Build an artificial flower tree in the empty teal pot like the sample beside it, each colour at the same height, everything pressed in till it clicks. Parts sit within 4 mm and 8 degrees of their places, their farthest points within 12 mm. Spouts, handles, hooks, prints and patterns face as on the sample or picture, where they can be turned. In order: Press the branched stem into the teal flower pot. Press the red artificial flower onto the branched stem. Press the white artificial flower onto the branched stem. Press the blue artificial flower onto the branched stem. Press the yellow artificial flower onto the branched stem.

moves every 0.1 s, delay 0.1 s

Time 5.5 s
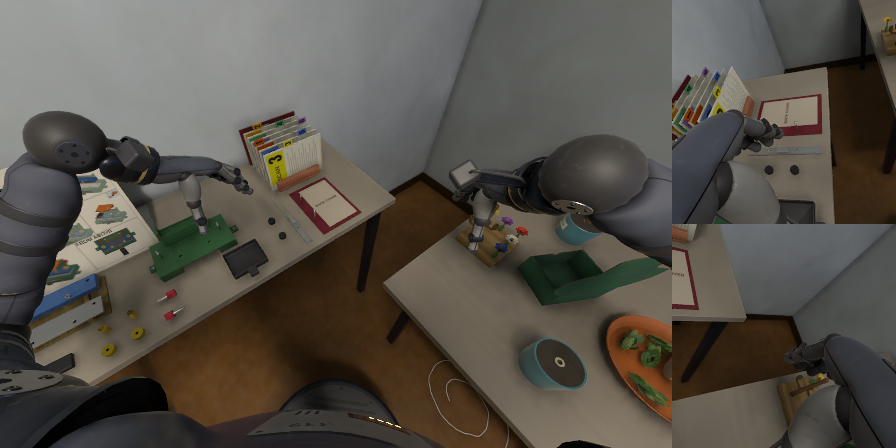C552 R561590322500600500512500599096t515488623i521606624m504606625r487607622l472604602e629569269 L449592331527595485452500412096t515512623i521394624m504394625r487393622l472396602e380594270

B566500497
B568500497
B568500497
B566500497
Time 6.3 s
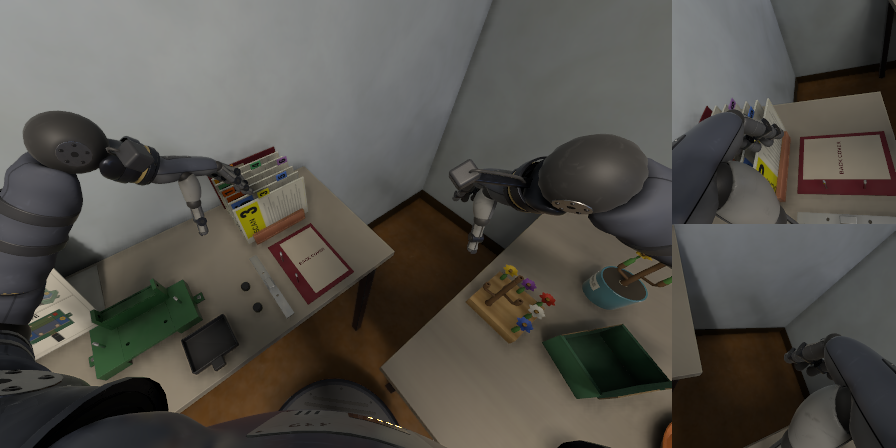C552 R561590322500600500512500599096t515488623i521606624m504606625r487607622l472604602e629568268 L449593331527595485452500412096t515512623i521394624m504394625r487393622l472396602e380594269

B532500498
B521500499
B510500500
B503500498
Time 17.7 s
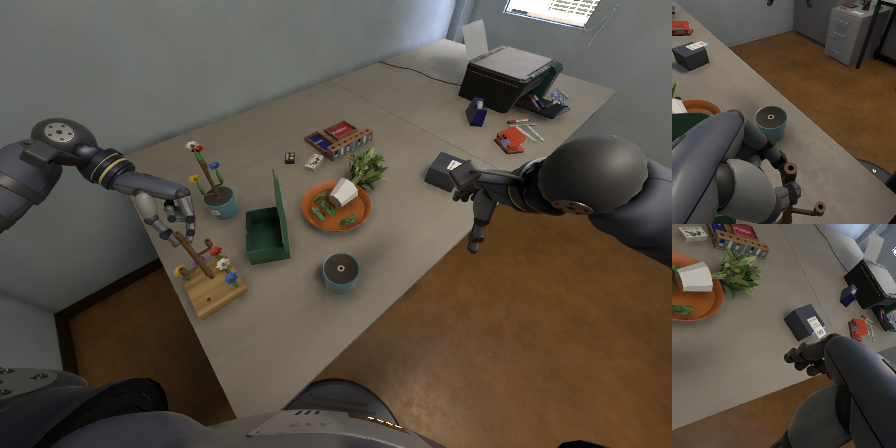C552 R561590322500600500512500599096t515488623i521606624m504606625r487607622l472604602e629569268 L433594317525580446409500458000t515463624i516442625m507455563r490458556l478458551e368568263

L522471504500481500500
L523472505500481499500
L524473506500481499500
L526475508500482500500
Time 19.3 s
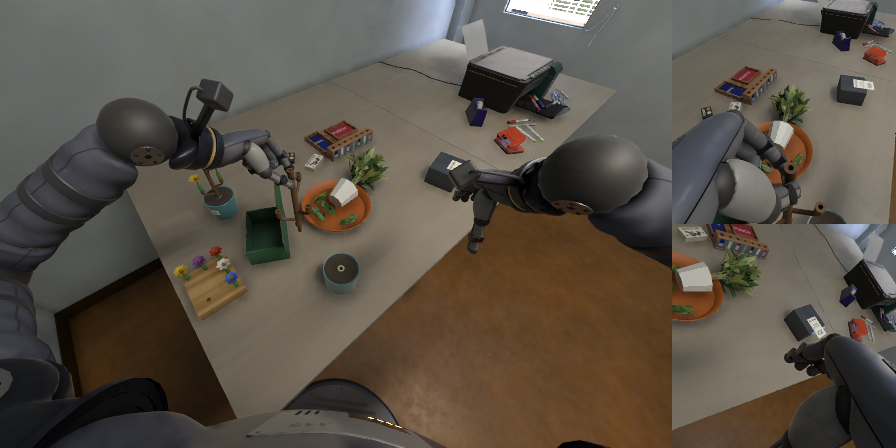C552 R561590322500600500512500599096t515488623i521606624m504606625r487607622l472604602e629569268 L484581338560580497496499400000t515463624i516442625m507455563r490457556l478458551e386580292

L532517506501481500500
L531520502500480500500
L529524496500480500500
L525528489501481500500
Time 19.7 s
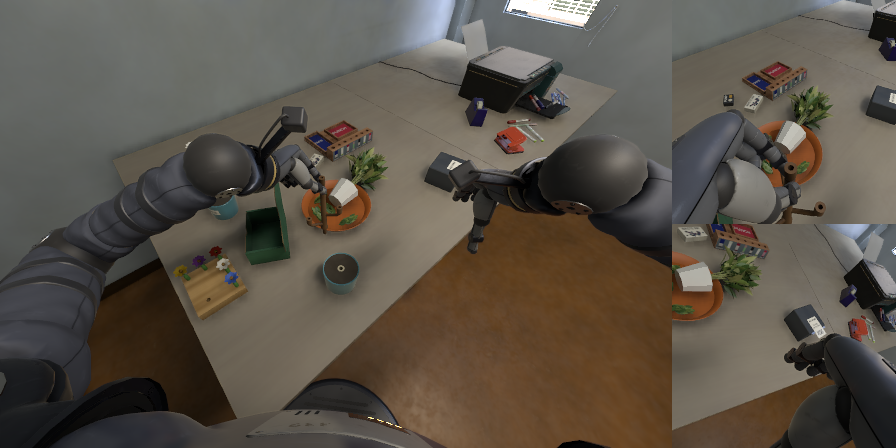C552 R561590322500600500512500599096t515488623i521606624m504606625r487607622l472604602e629569268 L497589340558580514525500403000t515463624i516442625m507455563r490457556l478458551e404590303

L519533482501483500500e534524506
L513537478500486500500e525524498
L508537480500490500500e515523492
L504533487500495500500
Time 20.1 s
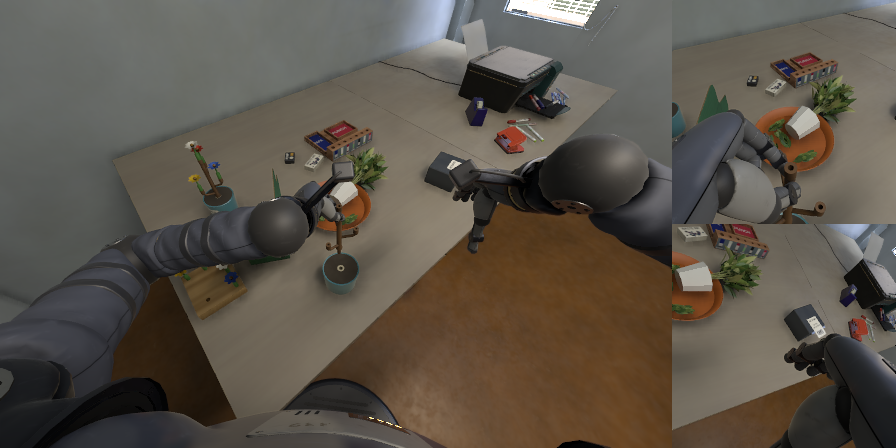C552 R561590322500600500512500599096t515488623i521606624m504606625r487607622l472604602e629569268 L503604332554580527544500410000t515463624i516442625m507455563r490457556l478458551e416600303

L501527494
L500519498
L499511500
L500504500
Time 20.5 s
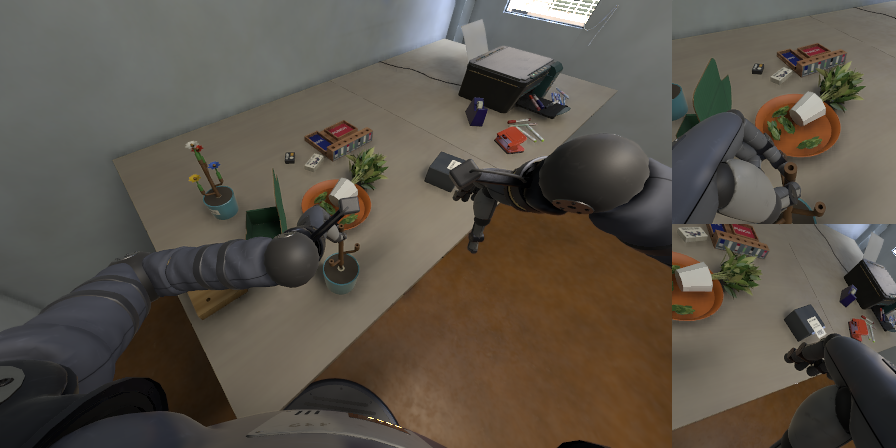C552 R561590322500600500512500599096t515488623i521606624m504606625r487607622l472604602e629568268 L504613330554580527545500411000t515463624i516442625m507455563r490457556l478458551e415604299

L500501500
hold
hold
L500500500t503488496
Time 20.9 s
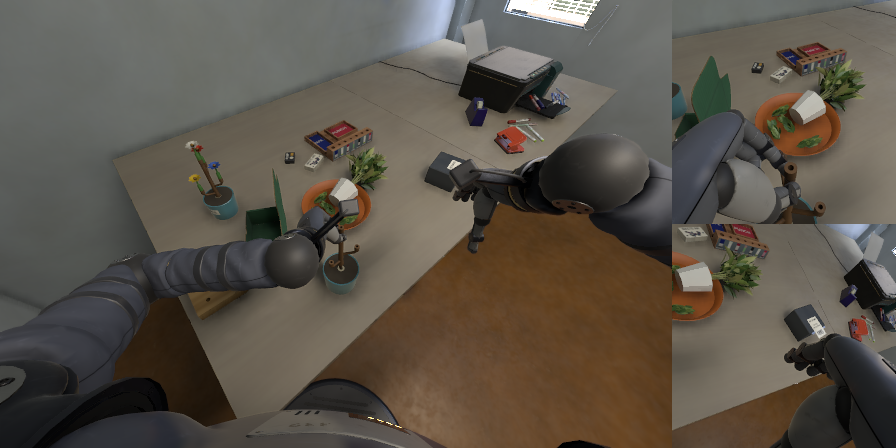C552 R561590322500600500512500599096t515488623i521606624m504606625r487607622l472604602e629569268 L504613330554580527545500411000t515463624i516442625m507455563r490457556l478458551e414604299

L500501501
L501502502
L501503501
L501504500
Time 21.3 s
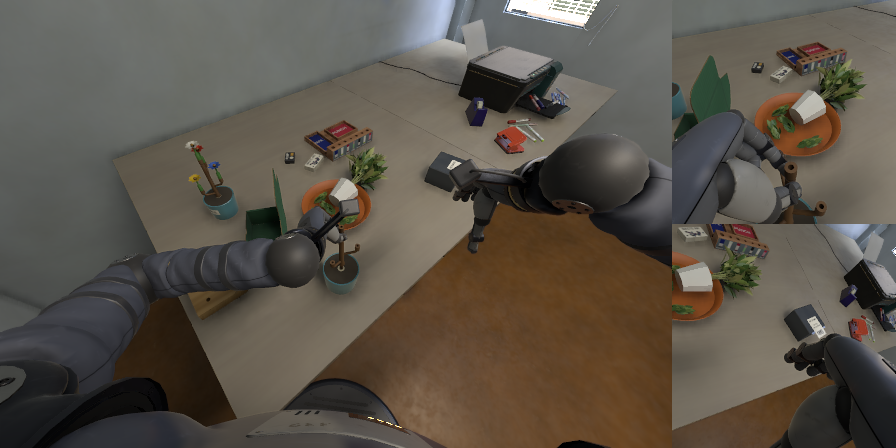C552 R561590322500600500512500599096t515488623i521606624m504606625r487607622l472604602e629569268 L504614331554580527545500411000t516463624i516442625m507455563r490457556l478458551e414604298

L500505500
L499506500
L499506499
L500508499
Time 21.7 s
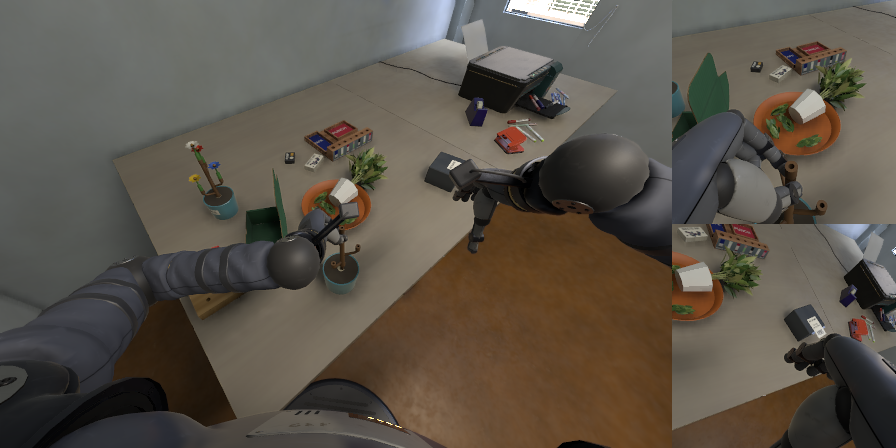C552 R561590322500600500512500599096t515488623i521606624m504606625r487607622l472604602e629569269 L504615331554579528545500411000t517463624i516442625m507455563r490457556l478458551e414605298

L500500501
L500499501
hold
hold
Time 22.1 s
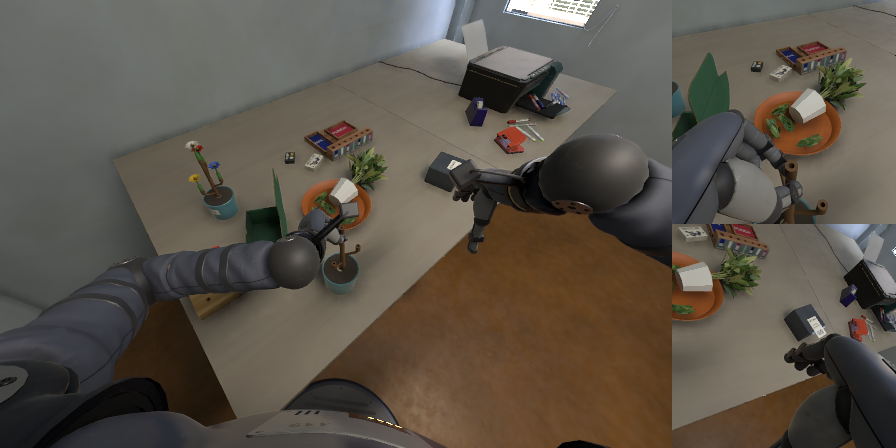C552 R561590322500600500512500599096t515488623i521606624m504606625r487607622l472604602e629568268 L504615331554580527545500411000t517463624i516442625m507455563r490457556l478458551e414605297

Lt499488496
hold
L500499500
L501496500
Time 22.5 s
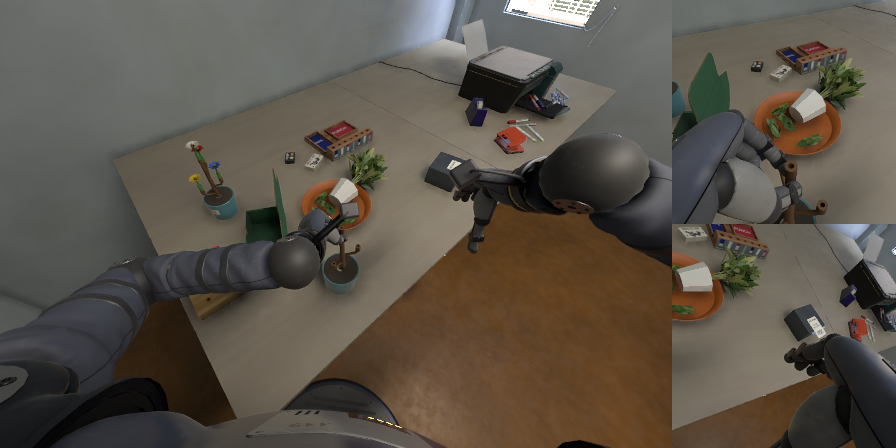C552 R561590322500600500512500599096t515488623i521606624m504606625r487607622l472604602e629569268 L504615331554580527545500411000t516463624i516442625m507455563r490457556l478458551e414605298

L501494500
hold
hold
hold
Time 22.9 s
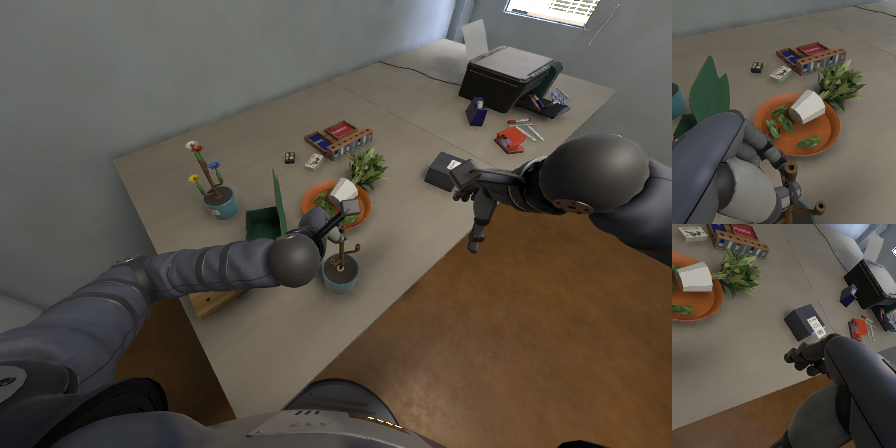C552 R561590322500600500512500599096t515488623i521606624m504606625r487607622l472604602e629568268 L504613331554580527545500411000t516463624i516442625m507455563r490457556l478458551e415604298

L499500500
L498501499
L498502498
L498502499
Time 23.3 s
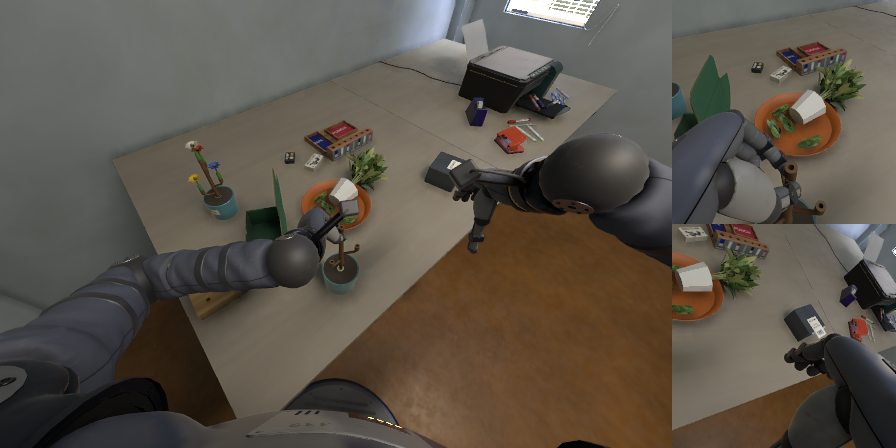C552 R561590322500600500512500599096t515488623i521606624m504606625r487607622l472604602e629568268 L504614331554580527545500411000t516463624i516442625m507455563r490457556l478458551e414605298

L499502500
L500504500
L500506500
L500506500
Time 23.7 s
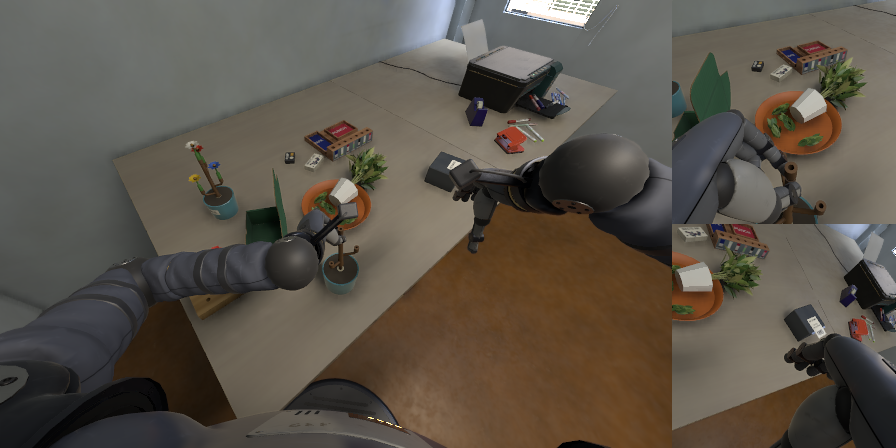C552 R561590322500600500512500599096t515488623i521606624m504606625r487607622l472604602e629568268 L504616331554580527545500411000t516463624i516442625m507455563r490457556l478458551e413605297

L499506500
L499504499
hold
hold
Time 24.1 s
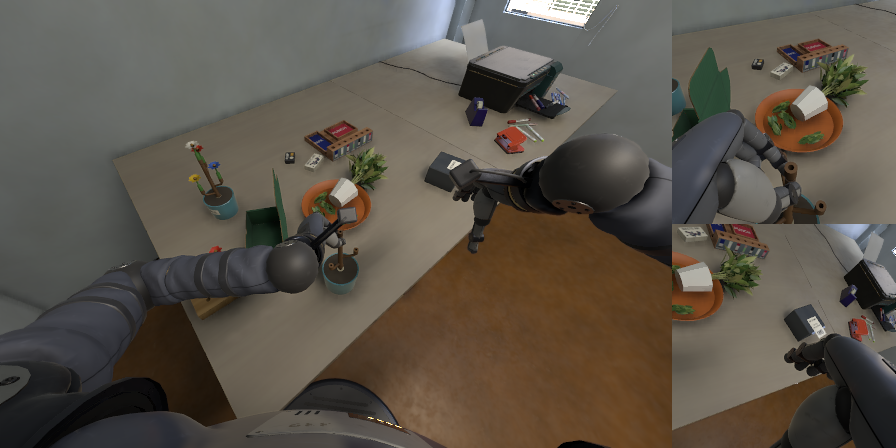C552 R561590322500600500512500599096t515488623i521606624m504606625r487607622l472604602e629569268 L503617330554580527545500411000t516463624i516442625m507455563r490457556l478458551e413606296

L501500500
L501503500t502480492i504521491m500500501r500500501
L501505500t503471486i506529484
L501506499i506530484
L501506499t504470485i506530484r500500499
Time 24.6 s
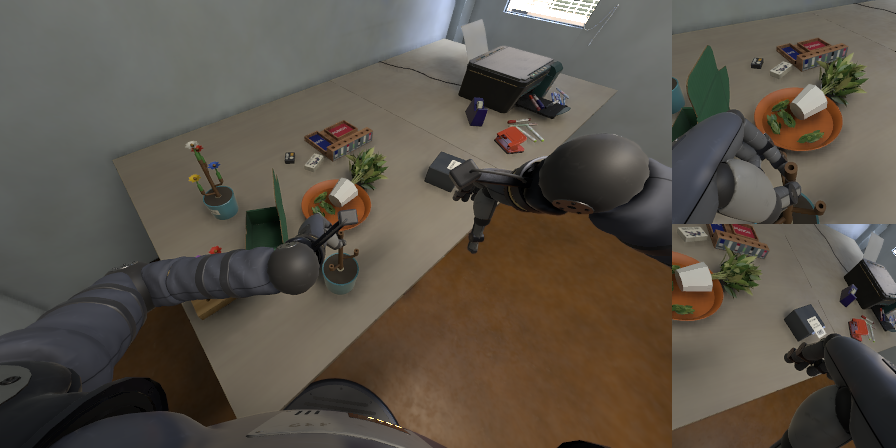C552 R561590322500600500512500599096t515488623i521606624m504606625r487607622l472604602e629569268 L504619330554580527545500411000t516462624i516443625m507455563r490457557l478458551e413607295

L501506499m500500499
L501506500e499499500
L500506500
L500507500
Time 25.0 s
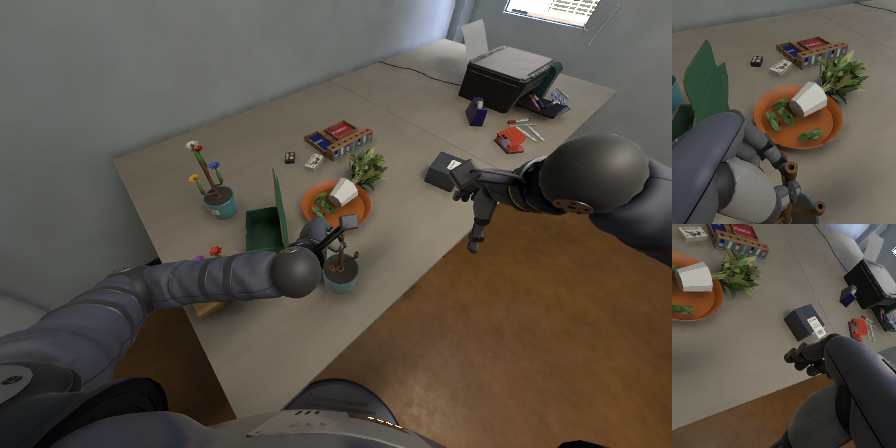C552 R561590322500600500512500599096t515488623i521606624m504606625r487607622l472604602e629569268 L504621330554580528545500411000t516462623i516442625m507455563r490457556l478458551e413607295

L500507500
hold
L500507500
hold
hold
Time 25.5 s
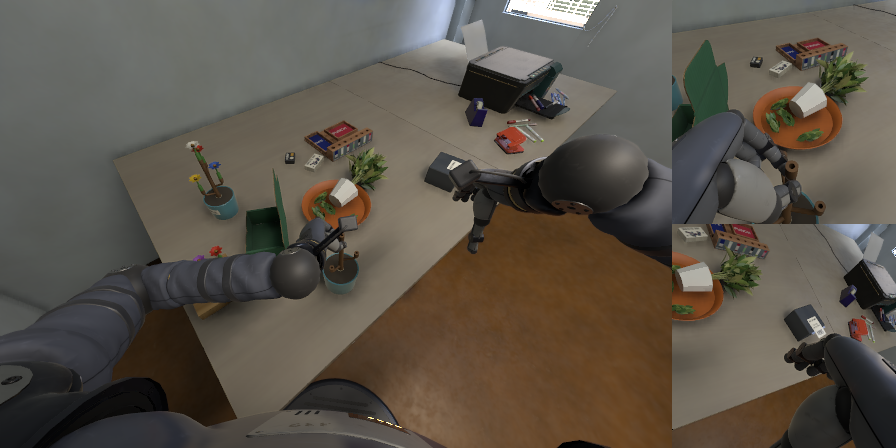C552 R561590322500600500512500599096t515488623i521606624m504606625r487607622l472604602e629569269 L504621331554579528545501411000t517462623i516442625m507455563r490457556l478458551e412607295

L501509500
L501511500
hold
hold
hold
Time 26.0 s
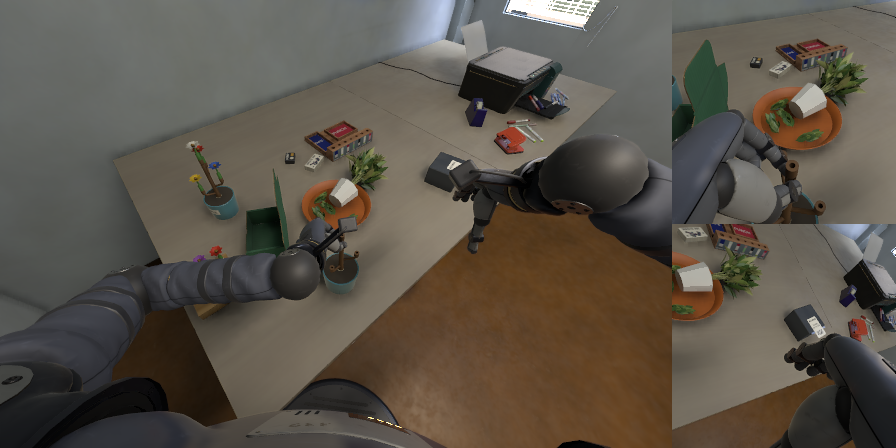C552 R561590322500600500512500599096t515488623i521606624m504606625r487607622l472604602e629569269 L504621331555579529545501411000t517462623i517442625m507455563r490457556l478458551e412607295

L500506500t502477490i504523489
L500502500t500492497i501508497
L501501500t500501500i500499500
L501501500t500502500i500498500
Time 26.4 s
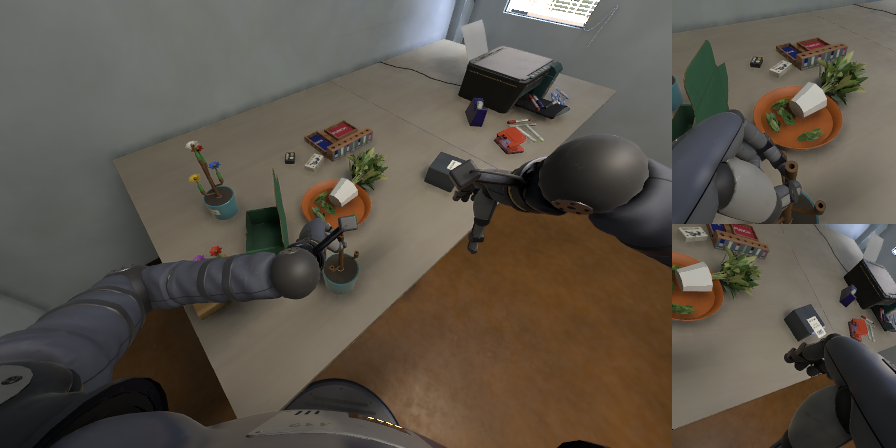C552 R561590322500600500512500599096t515488623i521606624m504606625r487607622l472604602e629569268 L504621330554580527545500411000t517463623i516441625m507455563r490457556l478458551e413607295

Lt501503500i500497500
L500500500
L500496500
L500491501t500502500m500500501r500501501l500500501
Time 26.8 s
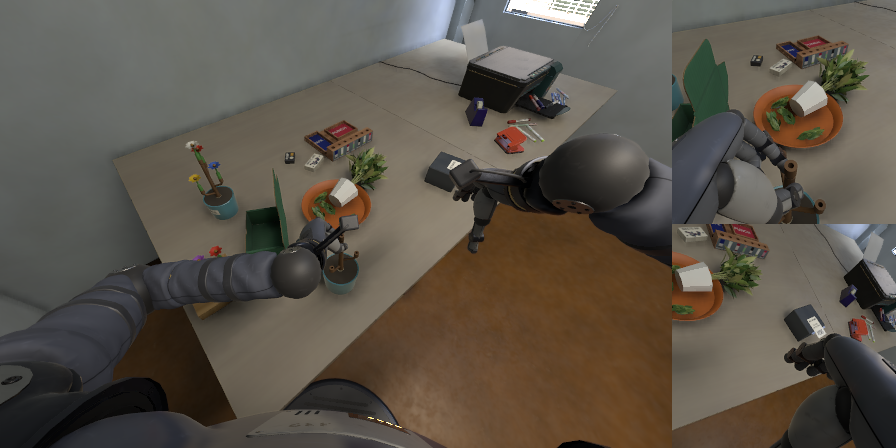C552 R561590322500600500512500599096t515488623i521606624m504606625r487607622l472604602e629568268 L504620330554580527545500411004t517466623i516438625m507455563r490457556l478458551e413607295

L499484501t499503500m500501505r500502504l500502504
L499480501t498503501i499499501m500501504l500501503e504492510
L499482501m500501508r500501507l501502505
L499488500r500501505l500500503
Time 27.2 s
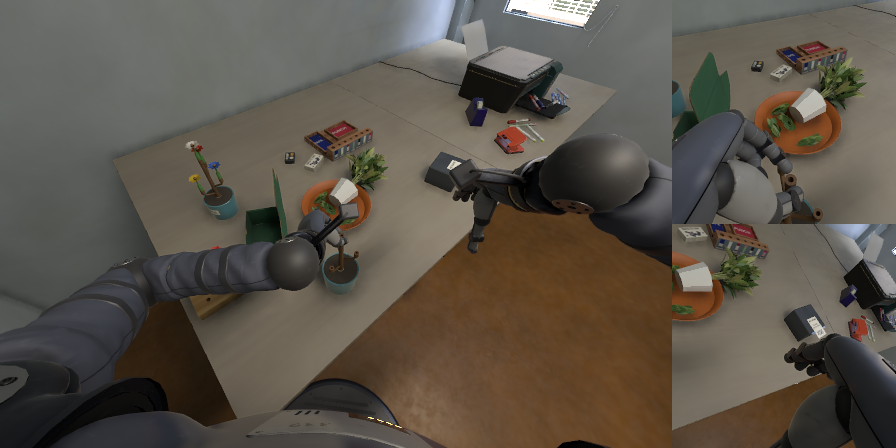C552 R561590322500600500512500599096t515488623i521606624m504606625r487607622l472604602e629568268 L504613331554580527545500411007t516469624i516437626m507457568r490459560l478460555e414604298

L500494500t499501500r500501504l500500503
Lm500500502r500500502l500500502
Lm500500502r500500502
Ll501501502
Lt500496500i501506499m499499502
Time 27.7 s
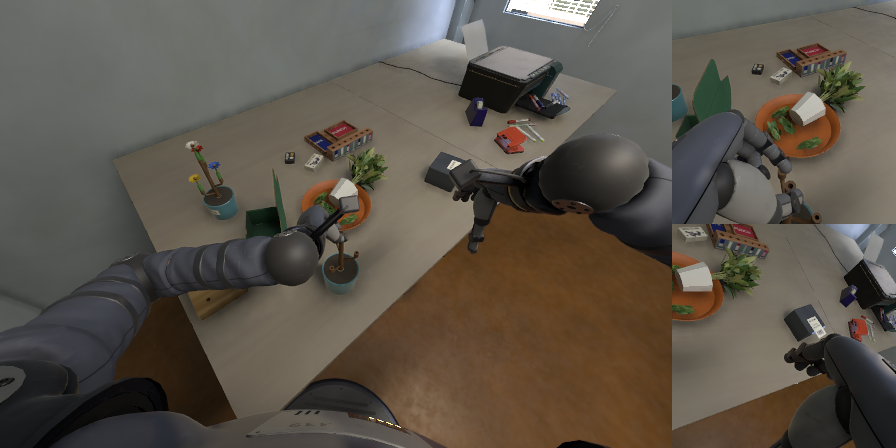C552 R561590322500600500512500599096t515488623i521606624m504606625r487607622l472604602e629569268 L504612331554580527545500411008t515470624i515437626m507457573r490460565l478460558e415604299

Li501507499
Lt500496500
Lt500496500i500504500
L500499500t500496500i500503500
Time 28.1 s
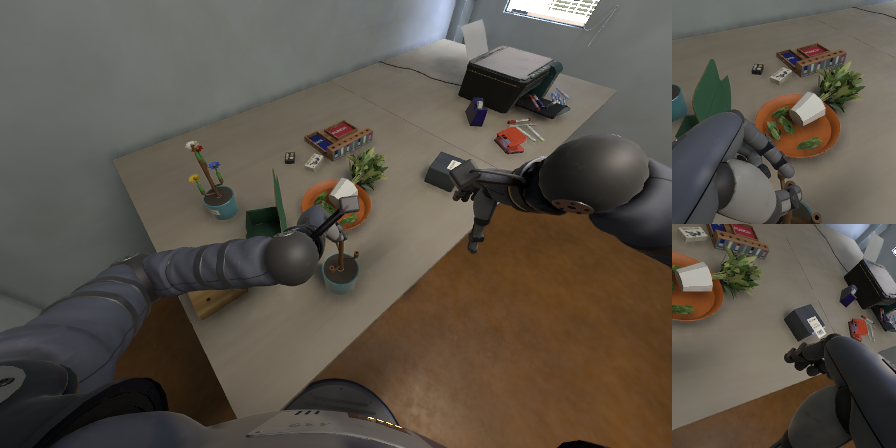C552 R561590322500600500512500599096t515488623i521606624m504606625r487607622l472604602e629569268 L504612331554580527545500411000t515465624i516444625m506456574r490460566l479461559e415604299

Lt500496500i500503500
Lt500496500i501504500
Lt500496500
Lt500496500i500503500
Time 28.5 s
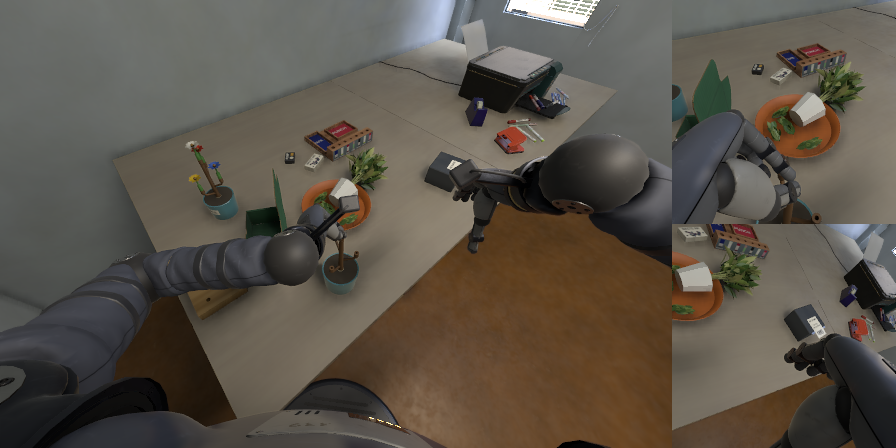C552 R561590322500600500512500599096t515488623i521606624m504606625r487607622l472604602e629569268 L504611331554580527545500411000t515461624i517447626m506456574r490460566l479461559e415604299

Lt500498499
L499501500t500493498i501508498m500500498r500500499l500500499
L499503500m501500497r500500497l500500497
L500505500t500495499i501506498
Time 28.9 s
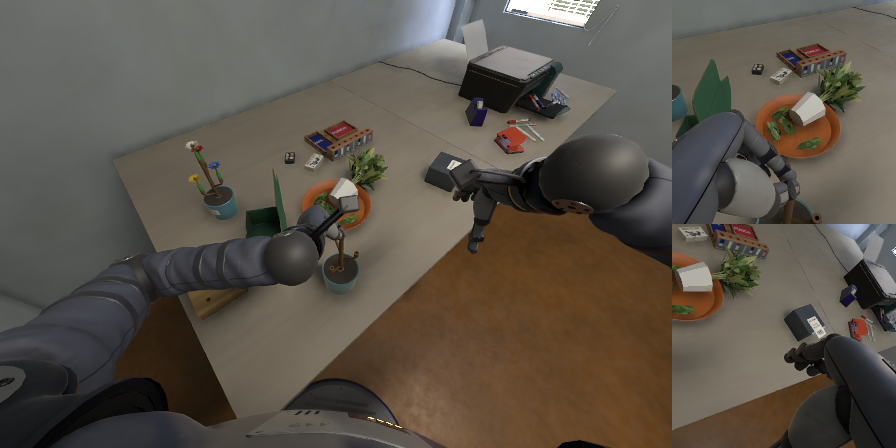C552 R561590322500600500512500599096t515488623i521606624m504606625r487607622l472604602e629569268 L504612331554580527545500411000t515460624i517449626m506456573r490460565l479461558e415604299

L500508500m500500497r500500497
L500511499m500500497r500499498l500499498
L500515499t500493498i501507498
L500519500t499488496i502513495m500500497r499499498l500499498
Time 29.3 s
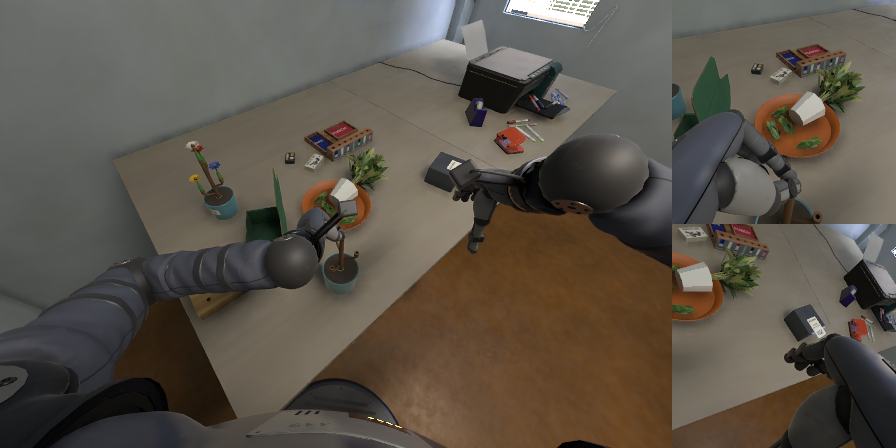C552 R561590322500600500512500599096t515488623i521606624m504606625r487607622l472604602e629569269 L504613331555579528545501411000t518458624i517448626m506456569r491459562l479460555e414605298

L500519501t499486495i503516494m500500497r499500497l500499498
Lm500500497r500500497l500499498
L501511502m500500497r500499497l500499498
L502502503t494487495i494515494m500500497l500499498e504498505
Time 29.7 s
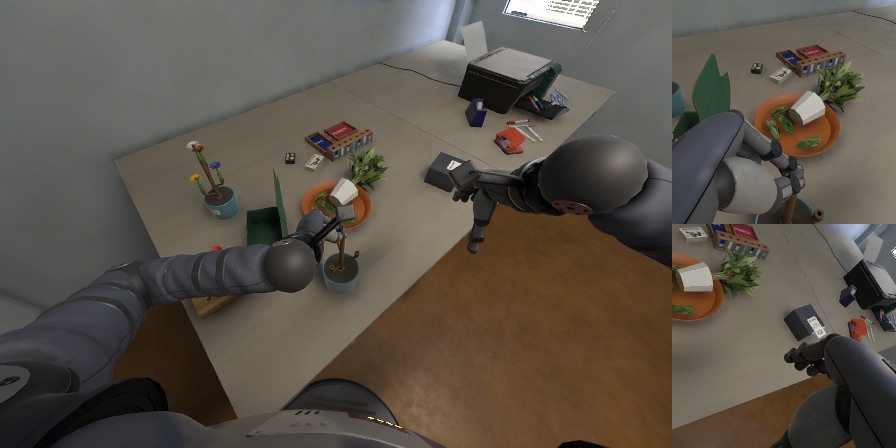C552 R561590322500600500512500599096t515488623i521606624m504606625r487607622l472604602e629569269 L504614331555579528545501411000t523457624i527450626m506456566r490459558l478459553e413606297

L503494503m500499498r500499498e506495508
L502489502t496488495i493512495m500499498r500499498e507495508
L501490500t498490497i496510496m500499500r500499499
L499495499t499494498i497506498m500500502r500500501l501501501
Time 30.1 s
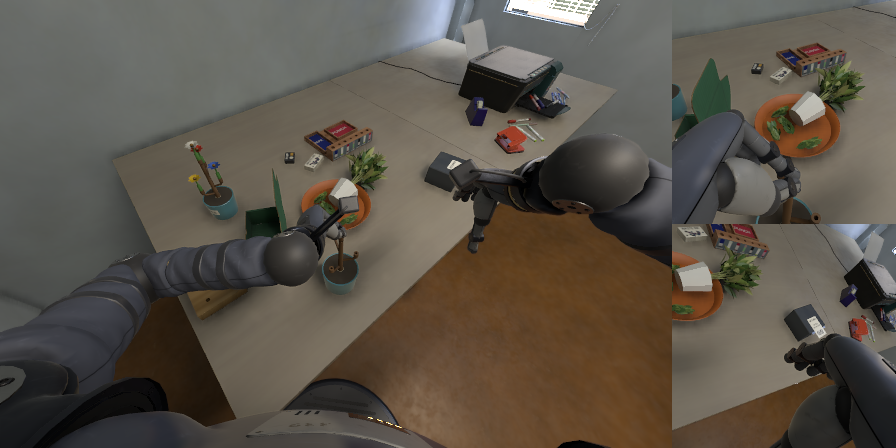C552 R561590322500600500512500599096t515488623i521606624m504606625r487607622l472604602e629568268 L504611331554580527545500411000t516459625i518449625m506455563r490457556l478458551e415604299

Lt499496499i499502499m500501505r500501504l501502503
Lm500502506r500502505l501502505
Lt499496499i500501500m500501506r500501505
Lt500497499i500499500m500500505r500501504l500501504
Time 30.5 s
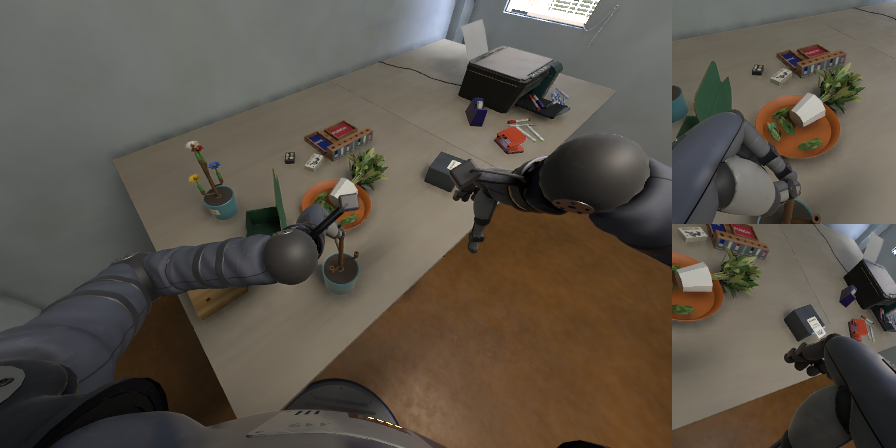C552 R561590322500600500512500599096t515488623i521606624m504606625r487607622l472604602e629568268 L504611331554580527545500411000t515460625i517449625m506457570r490459561l479460556e415604299

Lr500501503
Lt500494498i501503499r500500502
Lt500496499i500501500
hold
Lt500495498i500502499
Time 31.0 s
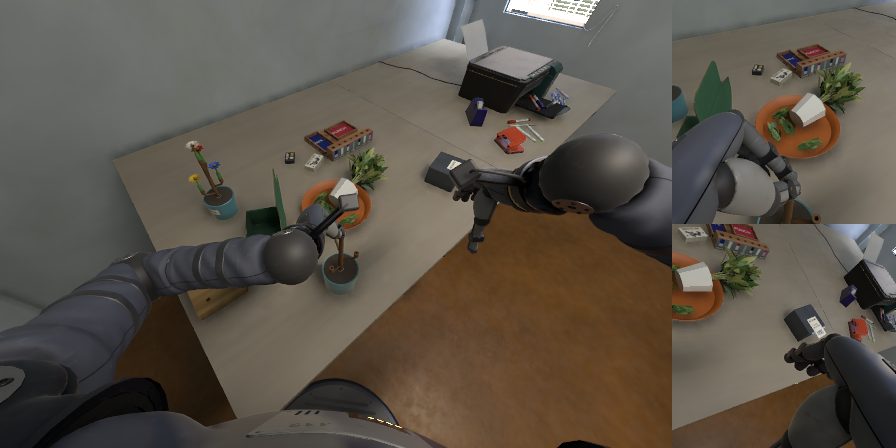C552 R561590322500600500512500599096t515488623i521606624m504606625r487607622l472604602e629569268 L504611331554580527545500411000t515460625i517448626m506456573r490459565l478461558e415604299

Lt500494498i501505498m500500499r500500499l501500499
Li501505498m500500498r500500498l501499498
L498499500t500496499i501504499
L494498502t499504500i499496501l500499500
